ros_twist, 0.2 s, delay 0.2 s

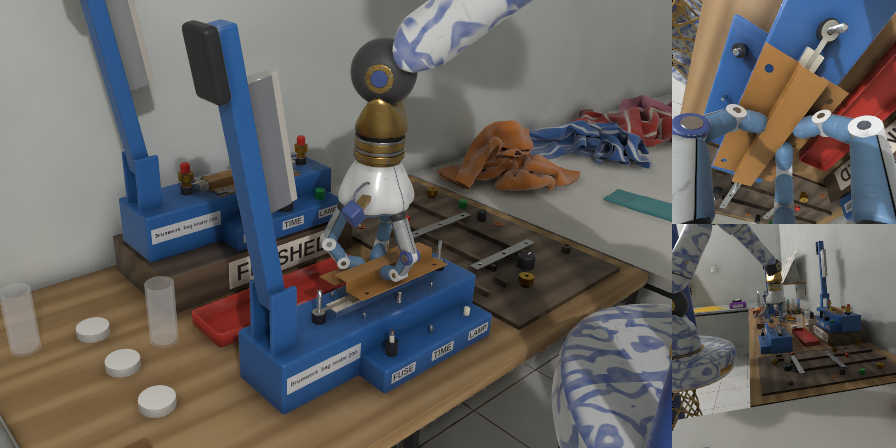R 253 388 105, 0 0 -100, 81 58 0, 26, tips 0 -26 133, 14 10 132, -17 10 132. Base. Camera -494 504 528, 90 -8 -43, -8 -100 3

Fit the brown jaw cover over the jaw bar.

twist: {linear: {x: -0.001, y: 0.001, z: -0.019}, angular: {x: 0.02, y: -0.04, z: 0.00}}
gripper: {position: 0.011}
thumb: {thumb_x: 0.000, thumb_y: 0.000, thumb_z: 0.000}
index: {index_x: 0.000, index_y: 0.000, index_z: 0.000}
middle: {middle_x: 0.000, middle_y: 0.000, middle_z: 0.000}
cmd_vel: {linear: {x: 0.000, y: 0.000}, angular: {z: 0.00}}
